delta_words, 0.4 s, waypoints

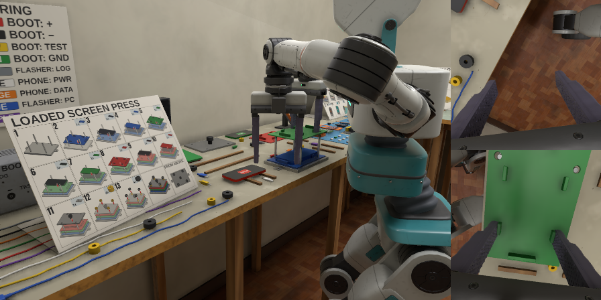R 283 267 1185, 0 100 0, -71 0 70, 84. L 126 262 808, 0 100 0, 99 0 -12, 89. Base. Camera 390, 0 28 96, 100 1 0

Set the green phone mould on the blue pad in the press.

R down 9 away 2 tipaway 0 close 14 B500500500
